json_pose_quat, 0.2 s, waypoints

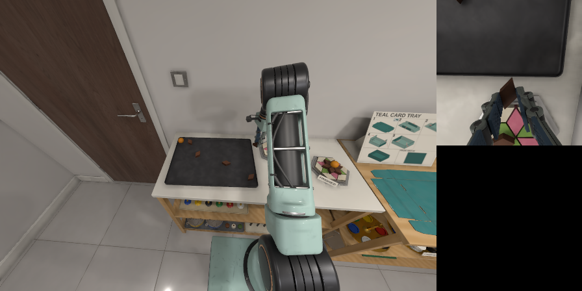R 615 -60 102, 0 -1 -100, 95 30 0, 25. Base. Camera -1 140 714, 68 4 -73, 6 -100 0
{"arm": {"position": [0.615, -0.060, 0.102], "rotation": [0.003, 0.591, 0.807, -0.003], "gripper": 0.025}, "base": [0.000, 0.000, 0.000]}

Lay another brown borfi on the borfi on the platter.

{"arm": {"position": [0.618, -0.117, 0.101], "rotation": [0.004, 0.619, 0.786, -0.005], "gripper": 0.023}}
